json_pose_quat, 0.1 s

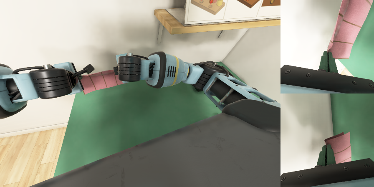R 589 -60 168, 80 3 -60, -60 -1 -80, 2. L 594 147 172, 79 3 -61, -61 -1 -79, 2. Base. Head -19 54. Camera 195 -23 484, 55 -19 -81, -32 -95 0
{"right": {"position": [0.589, -0.060, 0.168], "rotation": [0.325, -0.640, 0.625, -0.306], "gripper": 0.002}, "left": {"position": [0.594, 0.147, 0.172], "rotation": [0.321, -0.641, 0.627, -0.306], "gripper": 0.002}, "base": [0.000, 0.000, 0.000], "head": [-0.330, 0.948]}

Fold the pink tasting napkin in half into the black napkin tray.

{"right": {"position": [0.597, -0.093, 0.170], "rotation": [0.366, -0.649, 0.586, -0.318], "gripper": 0.003}, "left": {"position": [0.586, 0.112, 0.176], "rotation": [0.360, -0.648, 0.591, -0.319], "gripper": 0.003}}
